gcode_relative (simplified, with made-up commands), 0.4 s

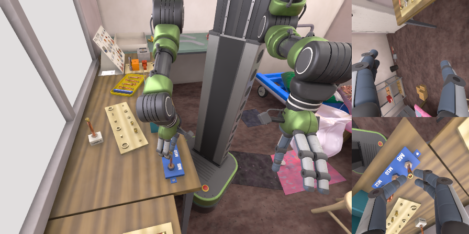R 427 64 119, 8 6 -100, 97 21 9, 15, tips 0 -17 145, 12 15 146, -12 16 146. L 380 389 272, 62 35 -71, -61 -35 -71, 126, tips 0 75 145, 12 -74 147, -12 -74 147. Base. Camera 697 317 601, -58 -49 -65, -65 76 1

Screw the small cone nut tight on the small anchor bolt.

T1 G91 G1 X4.3 Y3.7 Z-0.1 A-0.2 B0.5 C49.6 S15.0
